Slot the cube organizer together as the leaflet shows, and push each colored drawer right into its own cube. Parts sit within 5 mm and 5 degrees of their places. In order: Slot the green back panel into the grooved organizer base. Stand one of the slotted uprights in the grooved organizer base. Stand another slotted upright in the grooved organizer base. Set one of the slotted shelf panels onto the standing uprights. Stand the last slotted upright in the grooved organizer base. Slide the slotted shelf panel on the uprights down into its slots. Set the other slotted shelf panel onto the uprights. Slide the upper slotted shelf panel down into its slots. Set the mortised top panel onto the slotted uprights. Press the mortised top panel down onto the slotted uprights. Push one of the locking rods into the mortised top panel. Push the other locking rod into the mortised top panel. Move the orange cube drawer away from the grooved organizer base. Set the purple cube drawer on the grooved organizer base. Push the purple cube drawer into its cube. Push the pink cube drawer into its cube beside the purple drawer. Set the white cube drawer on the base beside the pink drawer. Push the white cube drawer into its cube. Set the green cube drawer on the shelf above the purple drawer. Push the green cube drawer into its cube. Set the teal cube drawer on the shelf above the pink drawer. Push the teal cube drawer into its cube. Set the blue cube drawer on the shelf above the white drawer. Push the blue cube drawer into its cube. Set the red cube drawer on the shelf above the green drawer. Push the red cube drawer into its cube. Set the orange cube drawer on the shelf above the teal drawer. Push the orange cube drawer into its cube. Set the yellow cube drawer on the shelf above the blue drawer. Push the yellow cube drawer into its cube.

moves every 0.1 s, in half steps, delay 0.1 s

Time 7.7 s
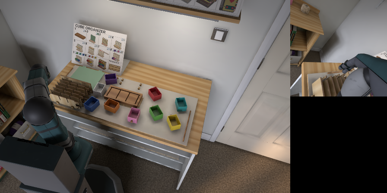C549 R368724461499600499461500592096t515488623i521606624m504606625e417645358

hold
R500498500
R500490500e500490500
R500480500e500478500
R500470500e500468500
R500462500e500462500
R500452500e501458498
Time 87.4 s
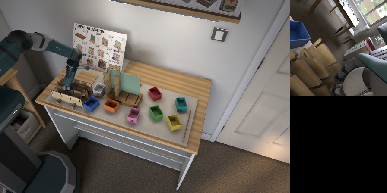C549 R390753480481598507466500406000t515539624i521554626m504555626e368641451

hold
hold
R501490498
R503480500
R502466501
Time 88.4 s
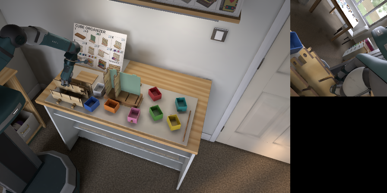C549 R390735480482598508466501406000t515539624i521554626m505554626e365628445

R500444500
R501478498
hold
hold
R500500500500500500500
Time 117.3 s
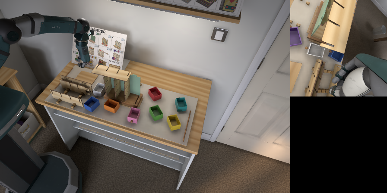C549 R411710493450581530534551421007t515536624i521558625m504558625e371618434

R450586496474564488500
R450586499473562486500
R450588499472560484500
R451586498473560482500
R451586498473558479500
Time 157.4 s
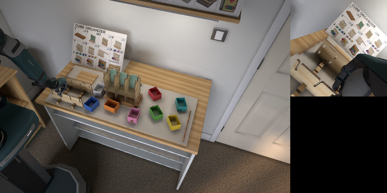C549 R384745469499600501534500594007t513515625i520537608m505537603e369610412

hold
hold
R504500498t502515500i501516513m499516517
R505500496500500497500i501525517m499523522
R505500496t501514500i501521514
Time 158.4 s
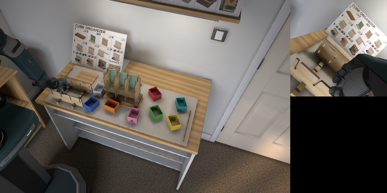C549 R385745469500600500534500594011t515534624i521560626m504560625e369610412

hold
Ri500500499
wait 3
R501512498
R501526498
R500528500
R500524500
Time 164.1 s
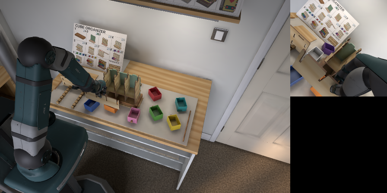C549 R453726444500600500534500594000t515539624i521555625m504555625e433597373

Rt500510497m501494498 B527500500
B515500500
hold
hold
hold
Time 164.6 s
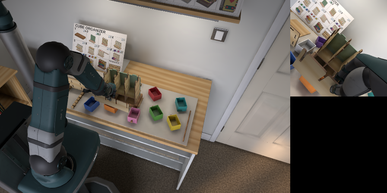C549 R461726441500600500534500594000t515539624i521555625m505554626e440597370

hold
hold
hold
hold
R516476538484500505500
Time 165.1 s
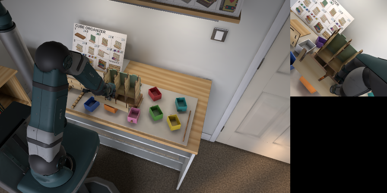C549 R461726441500600500534500594000t515539624i521555625m505554626e440597370

R530452576467498510500
R535438595460498512500
R536438594460498512500
R537438592460496512500
R535442588463496512500
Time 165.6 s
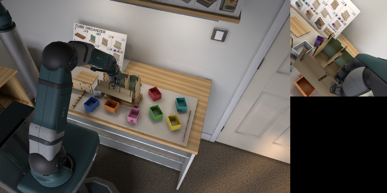C549 R468715458492596474531527591000t515539624i521555625m505554626e443603377

R528452578469498511500
R524458564473498509500
R521462554477498507500
R515474537485498506500
R506490515493500502500
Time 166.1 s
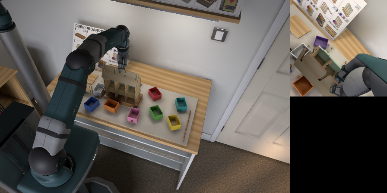C549 R475702476484584448525555580000t515539624i521555625m505554626e450626397

Rt500511496i500494498m500495496
hold
R500498500
R503502510500498500500t500509497i500495499m500495498
R505508516500494500500t500508497
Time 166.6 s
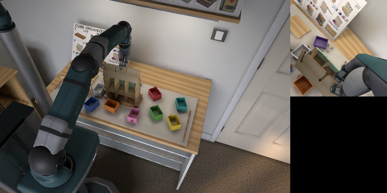C549 R476701478483582445524557578000t515539624i521555625m505554625e451633400

R507514518m500495498
R507516518500496500500t500507498i499496498
R506516515503498500500m500496498
R503516512
R503516510503500500500
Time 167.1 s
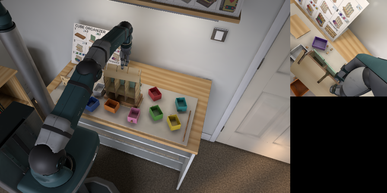C549 R478704482485582445522557579001t515539624i521555625m504554625e453642403

R503518510
R504518508
R502518507t500507498
R502512504m500494497
hold
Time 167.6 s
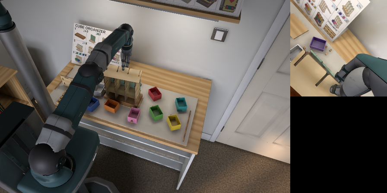C549 R479708484485583446522556580002t515539624i521556625m504555626e453647405

hold
R500504500t500506498m501494497
R500506500t500503499i500498499m500497498
R498508499t500499500i500501500m500501500
R500506497503500500500t500498500i500503500m500503500
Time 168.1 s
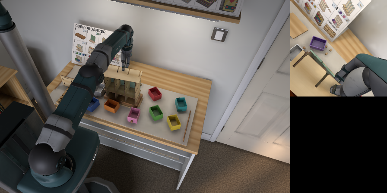C549 R479710484485582445522557579004t514538624i521558626m504556626e453647405

R500504497t500496500i500504500m500504500
R500504497t501488499i500512499m500510499
Rt501483499i500516499m500517499
Rt501487500i500510500m500511499
Rt500494500i500503500
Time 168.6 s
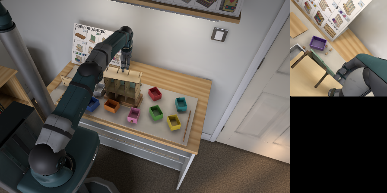C549 R478711484486583446522556580026t515527624i521569625m504567626e453644404

Rt500500501m500499500
R500496500t500507500i500495500m500495500
R499480494511500496500t500506500
R497464488522502492500t500506500i500496500m500495500
R492462471531502489500t500504500i500495500m500495500
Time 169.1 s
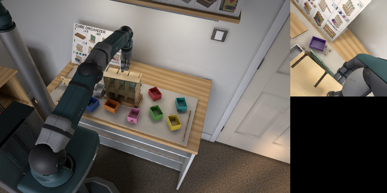C549 R479710484486585448523553581029t515526624i521569625m504569625e452640403

R488476460538502487500t500503500i500495500m500496500
R486486456541502486500t500501500i500499500m500499500
R485490448548504484500i500499500m500499500
R482492438558504481500t500503499i500498499m500499499
R478494430564504479500t500508498i500494499m500497499
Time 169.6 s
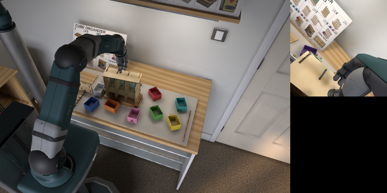C549 R476704474499599487530513594021t515529624i521565625m504564625e443603377

R478500430570504478500t500501500i500499500m500499500
R483508441574504476500t500503499i500498500m500499500
R489516461574502476500t500496501i500502501m500501501
R494526478574502476500
R499534489573502478500
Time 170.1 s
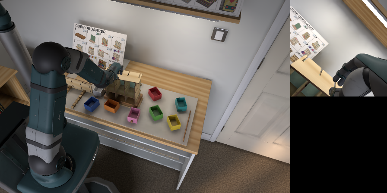C549 R472704462520585549528447580015t515532624i521562625m504563625e442600373

R502536494574502476500
R504538495575500475500
R502538494570500478500
R501528496545500487500
hold
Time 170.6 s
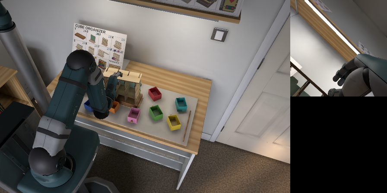C549 R473709462533539586514408536018t515530624i521563626m504563626e451626396

hold
hold
hold
hold
R500502500
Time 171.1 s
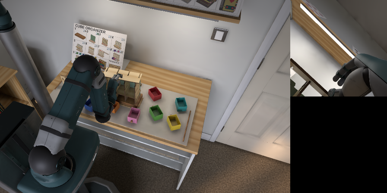C549 R473710462534531589512405529018t515530624i521563626m504563626e453632399

hold
R502502501
hold
hold
Rt499497500i500499500m500499500
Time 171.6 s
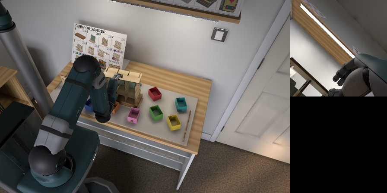C549 R473710462534531589512405529018t515530624i521563626m504563626e453632399

Rt498488501i501492498m500492497
hold
Rt498489500i500492497m501492496
Rt499491500i499492497m501492496
Ri499492497m501493496
Rt500497500i499492497m500493496
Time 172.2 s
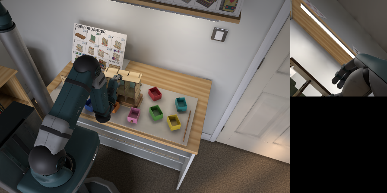C549 R473710462534531589512405529022t513515625i521552622m505552621e453632399

Ri499492496m500493495
Rt500499500m500493495
Ri500496497m500493495
Ri500497498m500494495
Ri500498498m500496496
